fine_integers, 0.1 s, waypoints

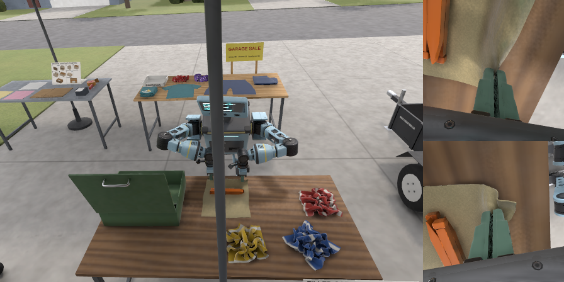R 405 -109 56, 0 0 -100, -100 -1 0, 2. L 414 107 49, -1 1 -100, -100 1 1, 2. Base. Camera 1735 7 1265, -83 -6 -56, -4 100 -5
40480,-10888,5559,22323,-22011,-4,187,41425,10667,4915,22084,-22295,-201,241,0,0,0

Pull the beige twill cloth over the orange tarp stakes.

42172,-10857,7456,22319,-22032,70,0,42898,10668,6636,22052,-22310,-133,0,5,34,0
